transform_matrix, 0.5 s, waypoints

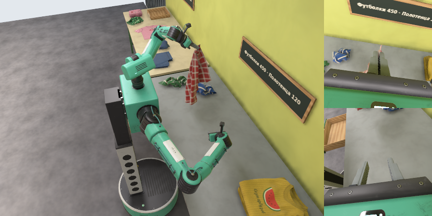R 486 -240 1094, 6 83 -55, 100 -9 -3, 45. L 504 170 1516, 79 0 -61, -1 -100 0, 3. Base. Camera -23 -1190 2297, 13 73 -68, 97 -23 -6
right matrix: 0.078 0.995 0.061 0.486 0.549 -0.094 0.831 -0.240 0.832 -0.031 -0.554 1.094; gripper: 0.045
left matrix: 0.611 -0.006 0.791 0.504 -0.008 -1.000 -0.002 0.170 0.791 -0.005 -0.611 1.516; gripper: 0.003
base: 0.000 0.000 0.000

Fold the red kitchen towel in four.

right matrix: 0.012 1.000 0.008 0.487 0.495 -0.013 0.869 -0.241 0.869 -0.007 -0.495 1.083
left matrix: 0.571 -0.004 0.821 0.508 -0.004 -1.000 -0.002 0.138 0.821 -0.002 -0.571 1.556; gripper: 0.001
